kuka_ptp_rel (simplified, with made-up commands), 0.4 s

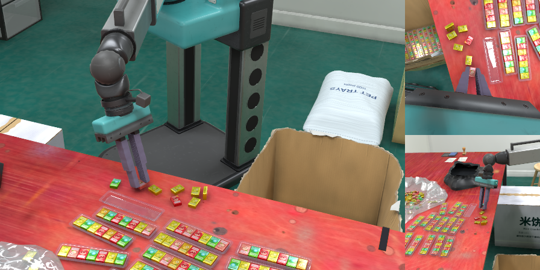R joints -42 87 192 15 -75 -54, 572 564 24, -2 33 -94, 100 6 0, 18. Torso joints 543. Camera 1185 1453 833, -57 -62 -54, -75 66 2

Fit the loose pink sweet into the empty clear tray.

PTP_REL {A1 -0.97, A2 1.75, A3 -10.6, A4 -3.65, A5 1.78, A6 15.52}
GRIP(16.8)
